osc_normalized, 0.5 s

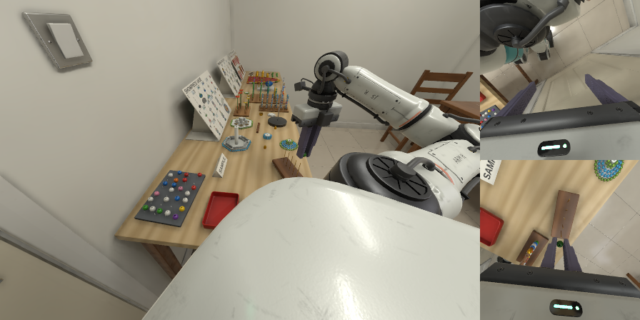R 149 -567 153, 1 1 -100, -65 -76 -1, 17. L 195 285 290, 0 0 -100, 0 100 0, 128. Base. Head -60 39. Camera 113 -74 488, 39 -67 -63, -87 -50 0

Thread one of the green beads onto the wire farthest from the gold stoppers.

[-0.011, -0.004, -0.035, 0.000, 0.000, 0.000, 0.78, 0.000, 0.000, 0.000, 0.000, 0.000, 0.000, -1.00, 0.000, 0.000, 0.000, 0.000, 0.000]
